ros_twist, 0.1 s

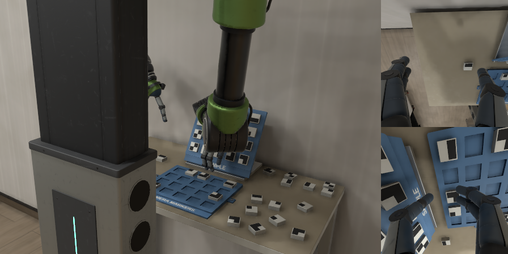R 500 32 66, 0 1 -100, -100 8 0, 43, tips 0 -30 145, 12 30 146, -12 30 146. L 614 400 158, -1 0 -100, -13 -99 0, 126, tips 0 75 145, 12 -74 147, -12 -74 147. Base. Camera -629 -540 632, 81 49 -32, 52 -85 3

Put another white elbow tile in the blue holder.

right_twist: {linear: {x: -0.009, y: -0.273, z: 0.001}, angular: {x: -0.08, y: 0.00, z: -0.32}}
right_gripper: {position: 0.043}
right_thumb: {thumb_x: 0.000, thumb_y: 0.000, thumb_z: 0.000}
right_index: {index_x: 0.000, index_y: 0.000, index_z: 0.000}
right_middle: {middle_x: 0.000, middle_y: 0.000, middle_z: 0.000}
left_twist: {linear: {x: 0.000, y: 0.000, z: 0.000}, angular: {x: 0.00, y: 0.00, z: 0.00}}
left_gripper: {position: 0.126}
left_thumb: {thumb_x: 0.000, thumb_y: 0.000, thumb_z: 0.000}
left_index: {index_x: 0.000, index_y: 0.000, index_z: 0.000}
left_middle: {middle_x: 0.000, middle_y: 0.000, middle_z: 0.000}
cmd_vel: {linear: {x: 0.000, y: 0.000}, angular: {z: 0.00}}
